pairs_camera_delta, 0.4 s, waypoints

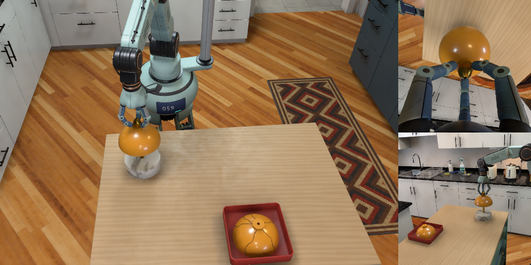R -219 -40 1293, -1 73 69, -7 68 -73, 33, tips 0 -25 147, 21 12 146, -21 13 146. Base. Camera 1115, 1 -72 -70

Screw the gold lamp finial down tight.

position x=+0 y=+0 z=+0 rotation rx=+0.8 ry=-37.3 rz=-35.2 grip=-1 thumb thumb_x=+0 thumb_y=+0 thumb_z=+0 index index_x=+0 index_y=+0 index_z=+0 middle middle_x=+1 middle_y=+0 middle_z=+0 | base forward=+0 left=+0 turn_left=+0.0
